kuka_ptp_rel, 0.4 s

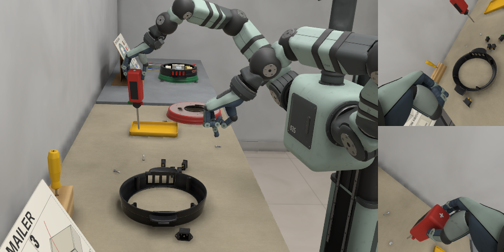R joints 148 39 48 82 74 -10 -33, 562 -347 307, 1 0 -100, 93 -38 1, 37, tips 13 15 105, 17 64 105, 3 64 105, -10 55 101. L joints 154 42 66 128 60 -16 -24, 413 118 272, 0 1 -100, -91 42 0, 0, tips 18 -38 67, 14 -40 105, 5 -37 62, -9 -34 56. Torso joints 679. Base. Camera 697 1005 611, -22 -92 -33, -97 22 5

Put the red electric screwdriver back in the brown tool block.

R: PTP_REL {A1 0.05, A2 0.08, A3 -0.01, A4 0.05, A5 0.01, A6 0.01, A7 -0.02}
R: GRIP(22.0)
L: PTP_REL {A1 0.03, A2 -0.05, A3 0.04, A4 0.03, A5 0.01, A6 -0.01, A7 0.08}
SET_base({forward 13.9, left 1.8, turn_left 12.93})
